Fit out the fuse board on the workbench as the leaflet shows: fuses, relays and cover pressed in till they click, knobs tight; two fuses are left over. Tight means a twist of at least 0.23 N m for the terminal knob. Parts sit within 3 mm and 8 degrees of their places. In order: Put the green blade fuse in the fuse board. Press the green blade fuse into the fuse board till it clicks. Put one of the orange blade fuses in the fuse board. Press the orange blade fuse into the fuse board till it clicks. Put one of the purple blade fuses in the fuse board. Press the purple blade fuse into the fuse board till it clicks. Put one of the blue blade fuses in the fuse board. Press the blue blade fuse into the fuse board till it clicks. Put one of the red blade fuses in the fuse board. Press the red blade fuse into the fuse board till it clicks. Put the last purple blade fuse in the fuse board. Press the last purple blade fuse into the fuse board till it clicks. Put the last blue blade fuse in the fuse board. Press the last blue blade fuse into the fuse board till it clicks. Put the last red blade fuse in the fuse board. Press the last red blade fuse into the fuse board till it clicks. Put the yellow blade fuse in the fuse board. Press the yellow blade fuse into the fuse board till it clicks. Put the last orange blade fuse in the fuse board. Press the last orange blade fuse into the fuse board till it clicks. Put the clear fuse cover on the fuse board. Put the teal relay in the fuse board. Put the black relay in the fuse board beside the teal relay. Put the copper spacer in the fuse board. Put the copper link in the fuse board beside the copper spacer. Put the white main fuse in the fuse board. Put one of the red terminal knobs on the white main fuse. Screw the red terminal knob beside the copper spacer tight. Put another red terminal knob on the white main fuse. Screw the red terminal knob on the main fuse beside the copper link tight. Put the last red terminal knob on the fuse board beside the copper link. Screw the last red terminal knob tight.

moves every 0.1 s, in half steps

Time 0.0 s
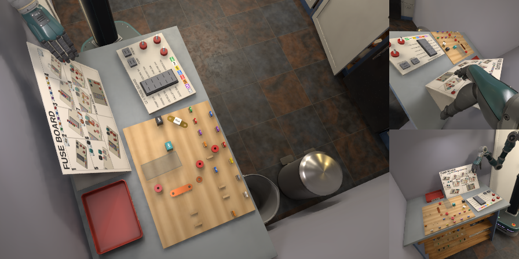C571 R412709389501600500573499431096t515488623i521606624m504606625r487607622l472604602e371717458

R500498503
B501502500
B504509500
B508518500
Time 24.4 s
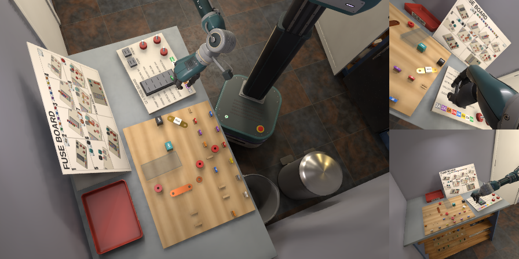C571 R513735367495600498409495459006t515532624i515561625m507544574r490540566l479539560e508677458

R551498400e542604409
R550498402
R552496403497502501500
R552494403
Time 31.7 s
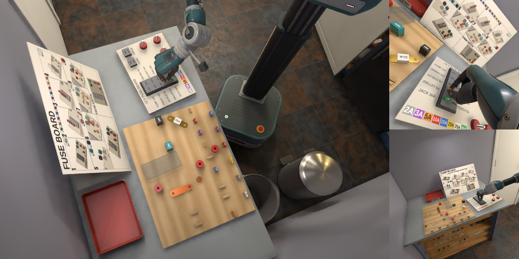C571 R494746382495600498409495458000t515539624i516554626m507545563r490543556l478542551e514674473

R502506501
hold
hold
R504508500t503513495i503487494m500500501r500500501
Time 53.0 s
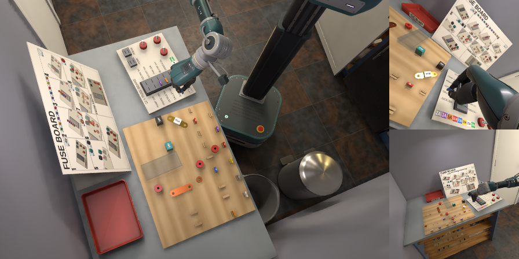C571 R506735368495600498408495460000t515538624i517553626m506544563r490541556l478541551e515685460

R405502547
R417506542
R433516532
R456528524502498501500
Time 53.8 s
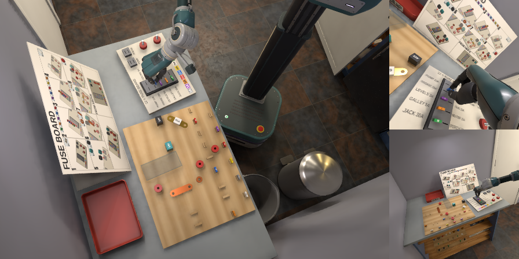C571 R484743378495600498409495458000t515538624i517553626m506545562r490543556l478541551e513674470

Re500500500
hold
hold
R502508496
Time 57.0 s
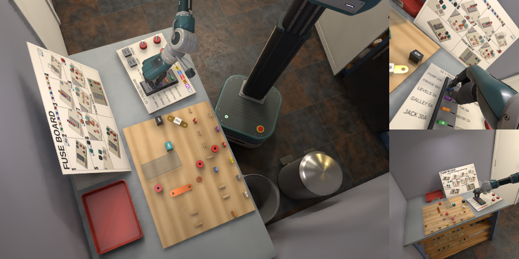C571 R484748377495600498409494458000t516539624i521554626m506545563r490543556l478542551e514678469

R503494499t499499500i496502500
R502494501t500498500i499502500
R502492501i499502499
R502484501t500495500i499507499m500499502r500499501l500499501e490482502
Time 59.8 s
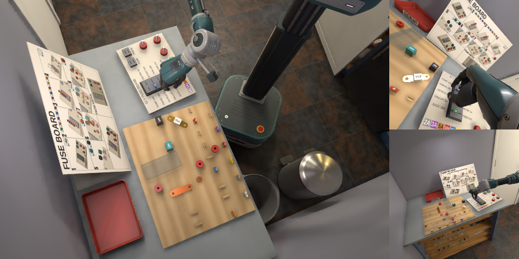C571 R502735366495600498409494460006t515532624i516562625m506543574r490541566l479539559e513682462

R586498423498502499500e529580416
R585498425498502499500e537574413
R580502429500502500500e541566413
R570518440500502500500e542552429
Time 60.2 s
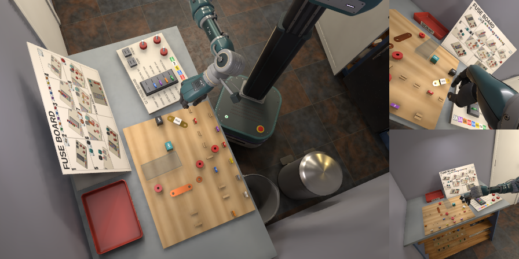C571 R519736350495600498408494461006t515532624i516562625m506543574r490541566l479539559e521698443

R554538454e537540452
R531548476498502499500
R514550491
R504542500
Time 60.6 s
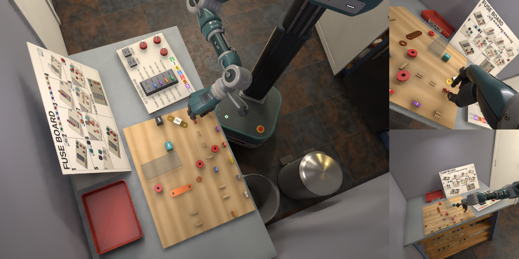C571 R524746346495600498407495462006t515532624i516562625m506543574r490541566l479539559e527705436

R504530502
R502514501
hold
hold
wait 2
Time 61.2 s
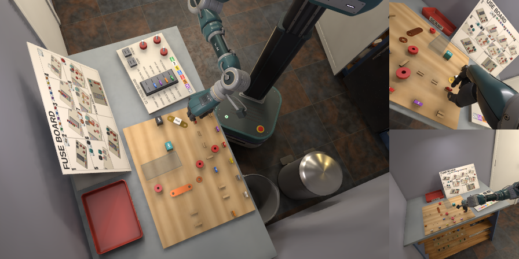C571 R524749346495600497407495462006t515532624i516562625m506543574r490541566l479539559e529706437

R498508499
R495518497502500501500
R495520497
R496514498
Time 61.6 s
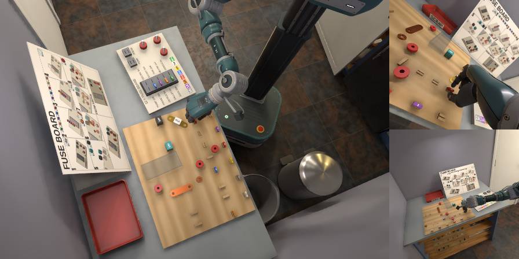C571 R523753345495600498407495462006t515532624i516562625m506543574r490541566l479539559e529706436

R498508499
R502502501
hold
hold
Rt500502500i500497500
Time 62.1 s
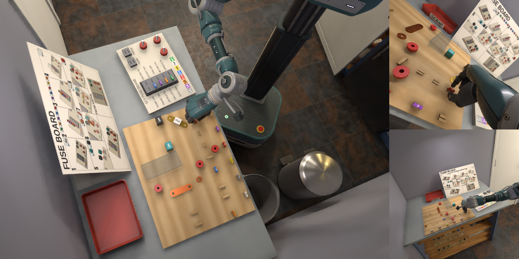C571 R523753345495600498407495462005t515532624i516562625m506543574r490541566l479539559e529706436

Rt500504500i500495500
Ri500495500
Rt500504500i501495500
Rt500504500i501495500
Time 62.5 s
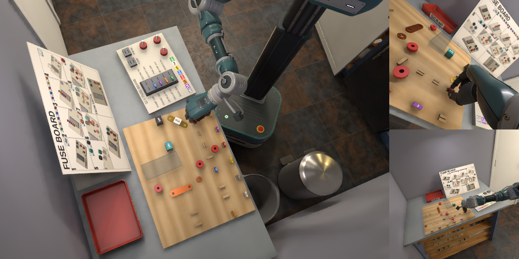C571 R523753345495600498407495462000t515537624i516556626m506543574r490541566l479539559e529706436

Ri501495500
Rt500500499i500498499
Rt500504498i501494497m500500499r500500499
R502498501t500508497i501491496m500500497r500500497l501500497
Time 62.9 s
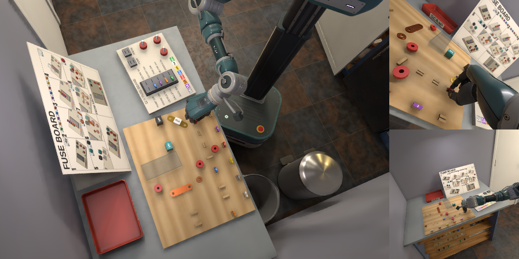C571 R522753345495600498407495462000t515537624i517554625m506543574r490541565l479539559e529706436

R502486501i501492497
R504470502t501508498m500500497r500500497
R501452503m500500497r500500497l501500498e483486498
R494438506m500500497l500500498e476480499
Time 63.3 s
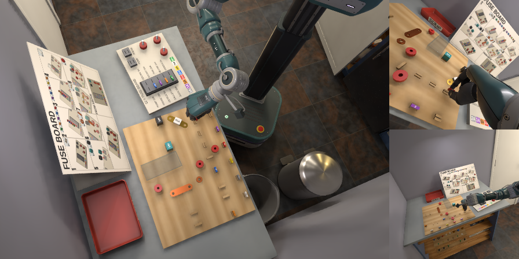C571 R522746345495600498408495462000t515538624i516554625m506544569r490540561l479539555e528705436

R476432519500498500500m500500497r500500497l500500498e466472513
R454438535m500500497l500501498e456460536
R433460550500498500500m500500497r500501497l500501498
R418482556500498500500
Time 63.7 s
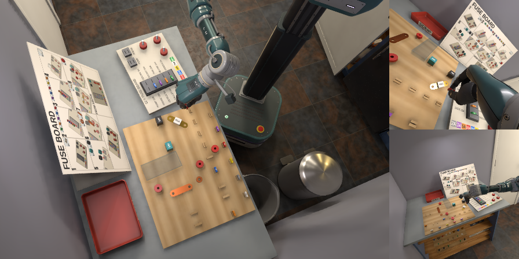C571 R511735353495600498408495461000t515538624i516554625m506544566r490541558l479540553e519697443

R414498560m500500497r500501498l500501498
R413500562501498503500
R415500561e465418570
R417500558500498500500m500501499r500501499l500501499e470416561
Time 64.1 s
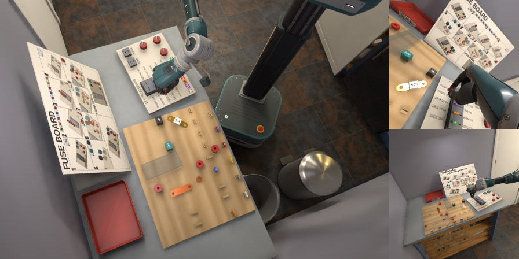C571 R492735365494600498409494460000t515538624i516554625m507544563r490541557l478541551e512682458

R424506553500498500500
R437512546
R458524532
R476534519500498500500
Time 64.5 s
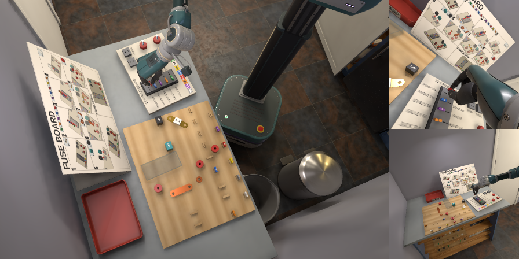C571 R480739373495600497409494459000t515538624i516554625m507545563r490542556l478542550e509672466

R492534507
R499526502
R503514499
hold
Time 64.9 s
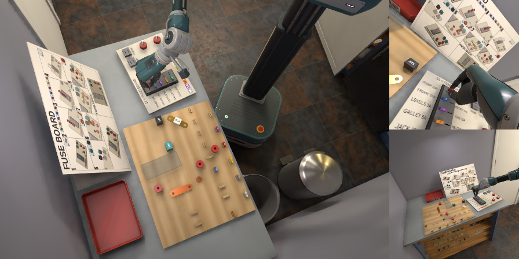C571 R479744374495600498410494458000t515538624i516554625m507545563r490542556l478542550e511675466

hold
hold
R503508499
R504516497
R504512497
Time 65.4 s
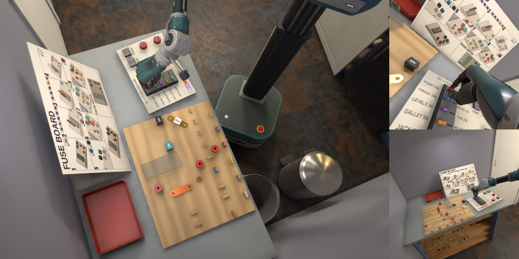C571 R479746373495600498409494458000t515538624i516554625m507545563r490542556l478542550e511676465

hold
R502498501
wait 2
R501498503
hold
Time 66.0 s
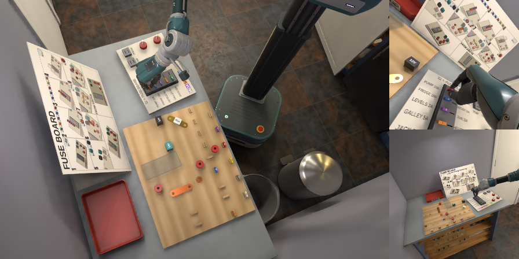C571 R479746374495600497409494458000t515538624i516554625m507545563r490542556l478542550e512677465

R501500503
R502502501
R502504501
R502504501
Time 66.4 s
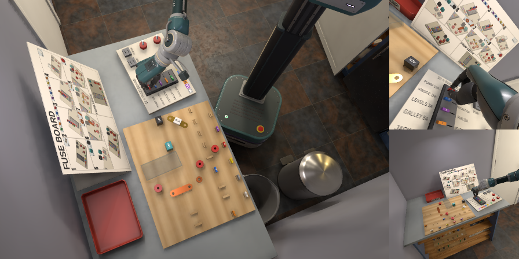C571 R478746374495600497409494458000t515538624i516554625m507545563r490542556l478542550e512677465

R502504501
hold
hold
R504504502t502509497i501491497l500500501
R504506502t503515494i503485494m500500501
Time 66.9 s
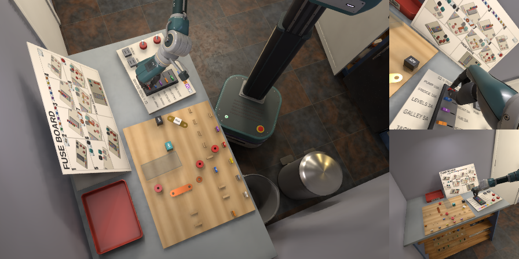C571 R478747374495600497409494458000t515538624i516554625m507545563r490542556l478542551e512677465

R502512501t503518493i503482492
R502514501m500500499r500501500
R504512502t502516494i500480491m500500499l501500500
Ri496480490
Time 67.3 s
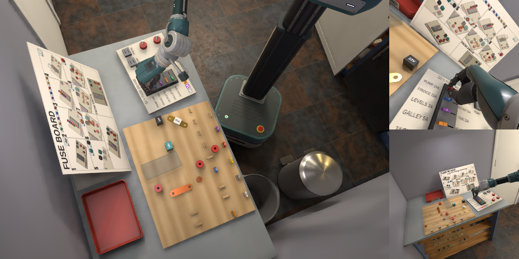C571 R478748374494600497409494458000t517540623i523554626m507545563r490543556l478542551e512678465

R504506500t502515494e496496500
R504500502i501481491
hold
hold
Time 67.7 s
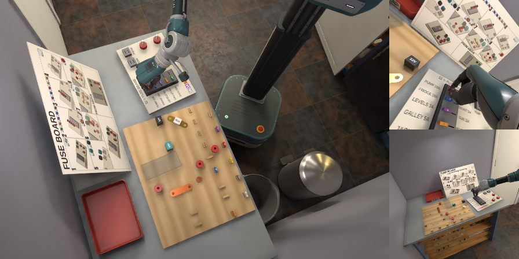C571 R478748373495600497409494458000t515540623i516554625m507545563r490543556l478542551e512677465

Rt504513496i502486495
R504498502t502504499i501495499
Rt500499500i500501500
R501496503t500499500
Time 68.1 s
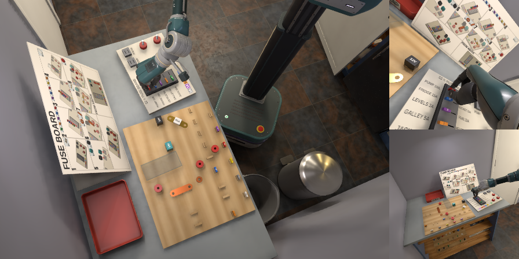C571 R479747374495600497409494458000t514538624i516555626m507545563r490543556l478542551e512677465

Rt500498499i500502499
R502492501t500498500
R504484502t500497500i499504500
R505476503
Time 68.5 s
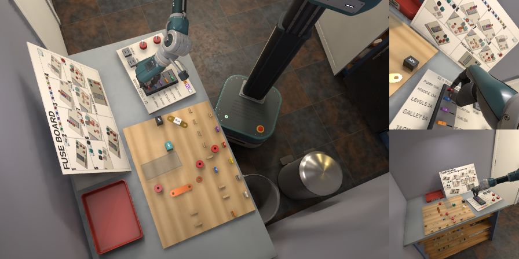C571 R478746374495600497409494458000t514536623i516557625m507545563r490543556l478542551e511676466

R516480508i499504500m500500502r500500503l500500502
R527488514t501498501m500499507r500500504l500499503
R523498512m500499505r500499503
R511508506m500499507r500498506l501498505
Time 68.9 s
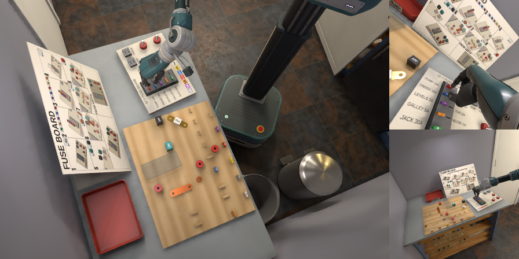C571 R482743376495600497409494458005t515533624i515561625m507544568r490543560l478541554e511674468

R504518500t500499500m500500505
R503522499m499500505r499500503l500500503
R504520502i500502501r500500502l500500502
R504512502m500500501
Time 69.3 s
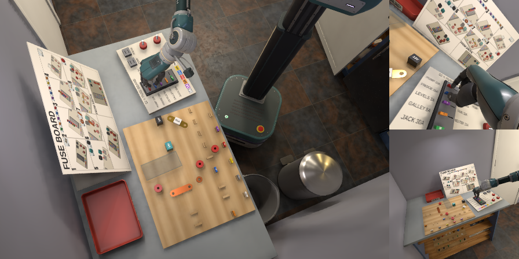C571 R482746376494600497410493458004t515532624i516559624m506543574r490541565l478540558e512676468

R504502502i499504502r500499501
R502490501
R502480501i499504501e490478502
R502474501i500501500e488476501
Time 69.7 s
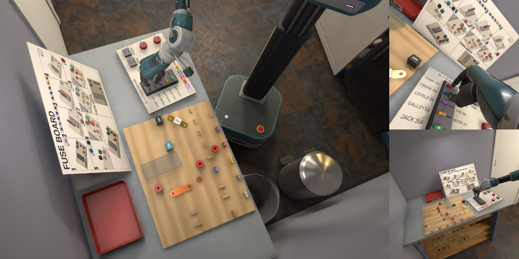C571 R482744376495600497409494458006t515532624i515563626m507543574r490540566l479539559e511674468

R504482500i500499499e493486501
Re497494501
hold
hold
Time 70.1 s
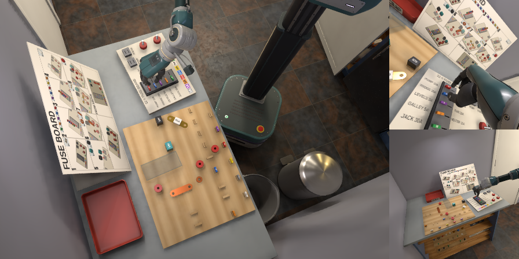C571 R482741376495600498410494458006t515532624i515562625m507543574r490540566l479539559e510672468

R502486501
R507472499
R527468487
R548472473499502502500
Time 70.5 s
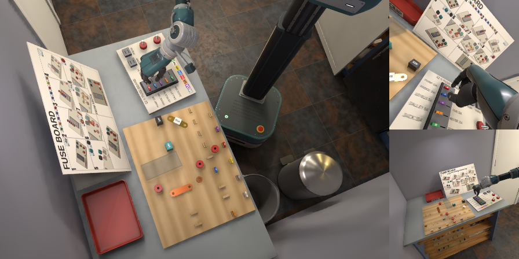C571 R484737375495600497409494458006t515532624i515562625m507543574r490540566l479539559e510671468

R570482458
R586492448500502500500e512562452
R596496442e520574441
R599496442500502500500e530580435
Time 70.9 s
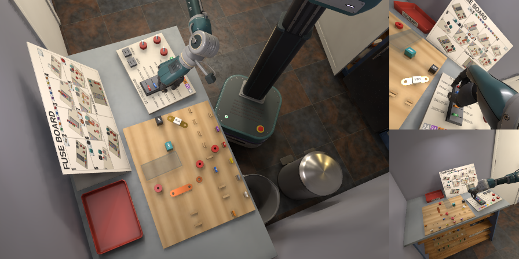C571 R501735365494600498409494459006t515532624i515562625m507543574r490540566l479539559e513683458

R599498442e538578429
R599498442e542572425
R598498443500502500500e546566422
R597498445e549558420
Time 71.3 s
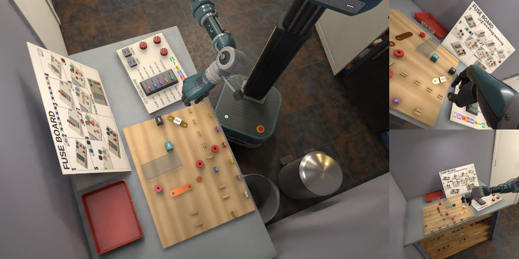C571 R521735353494600498408494461006t515532624i515562625m507543574r490540566l479539559e522699442

R596500447498502499500e551550421
R592504447e554542424
R578520455500502500500e550532440
R561536467
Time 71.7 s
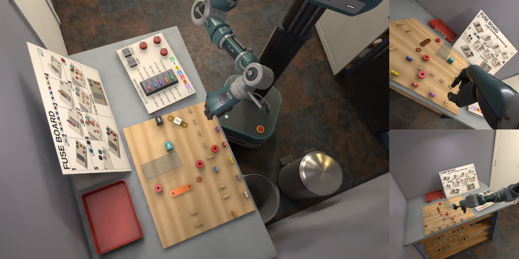C571 R540737341494600498408494462006t515532624i515562625m507543574r490540566l479539559e533709426

R534548482
R514550494
R504542500
R504528502
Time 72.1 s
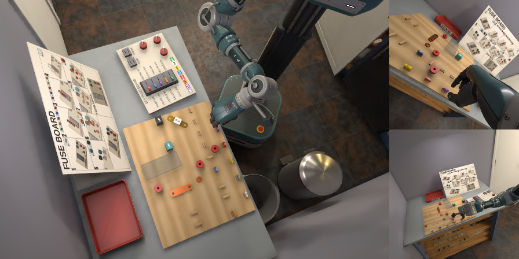C571 R544747339494600498408494462006t515532624i515562625m507543574r490540566l479539559e538711425

R502514501
hold
hold
hold
hold
